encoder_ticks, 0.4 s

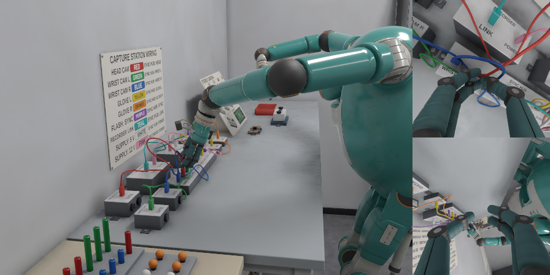R joints 67 91 -64 92 -33 77 16, 414 -308 1004, -12 74 -67, -97 7 25, 23, tips 0 -21 145, 12 19 147, -12 19 147. L joints 80 61 -77 90 -114 59 -6, 607 253 875, 44 -1 -90, 44 -87 23, 0, tips 0 6 145, 12 -8 147, -12 -1 145. Torso joints 474. Base. Camera 229 1506 1275, 23 -94 -24, -97 -23 -3
2812,3084,1314,3091,1669,2922,2229,23,0,-21,145,12,19,147,-12,19,147,2954,2747,1168,3078,750,2714,1982,0,0,6,145,12,-8,147,-12,-1,145,474,0,0,2048

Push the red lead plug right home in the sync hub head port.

2814,3083,1315,3091,1668,2922,2230,23,0,-20,145,12,19,147,-12,20,147,2950,2746,1166,3074,748,2709,1980,0,0,-3,140,12,0,144,-12,3,143,474,0,0,2048
